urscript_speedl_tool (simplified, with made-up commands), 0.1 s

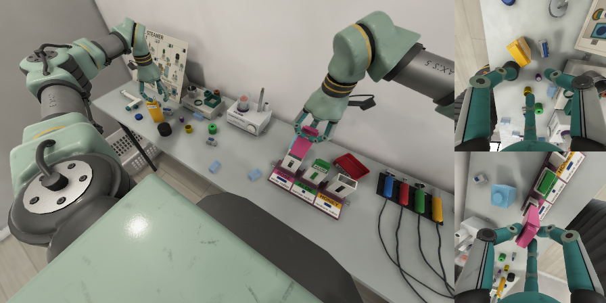R 240 362 327, 3 100 4, -59 5 -80, 23, tips 0 -23 147, 14 11 144, -12 12 144. L -306 452 629, 0 100 0, -5 0 100, 54, tips 0 35 147, 30 -17 146, -30 -18 146. Base. Camera 601, 0 81 59, 100 0 0

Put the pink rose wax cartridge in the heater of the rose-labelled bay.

right: speedl(in_tool([0.009, 0.000, 0.020, 0.00, 0.00, 0.00]), a=5)
right: rq_move(241)
right: set_thumb([0.000, 0.000, 0.000])
right: set_index([0.000, 0.000, 0.000])
right: set_middle([0.000, 0.000, 0.000])
left: speedl(in_tool([0.000, 0.000, 0.000, 0.00, 0.00, 0.00]), a=5)
left: rq_move(158)
left: set_thumb([0.000, 0.000, 0.000])
left: set_index([0.000, 0.000, 0.000])
left: set_middle([0.000, 0.000, 0.000])
set_base([0.000, 0.000, 0.00])
